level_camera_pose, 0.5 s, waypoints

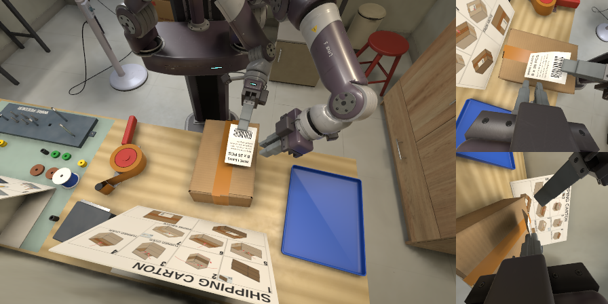R 38 484 348, -26 40 -88, -5 -91 -40, 0. L 95 472 269, -56 83 5, 10 0 100, 14. Base. Camera 680, -1 88 48, 100 1 0
R509621337474540412495409460000 L524618317444583505510500600014 B500500500

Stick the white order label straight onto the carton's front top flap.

R510627334476540411495408460000
